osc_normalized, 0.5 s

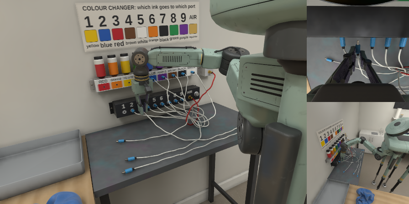R 744 114 106, 16 0 -99, 0 -100 0, 12. Base. Camera -10 360 416, 88 -35 -33, -40 -91 -8

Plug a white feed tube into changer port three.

[0.073, 0.005, 0.000, 0.000, 0.000, 0.000, 1.00, 0.000, 0.000, 0.000]
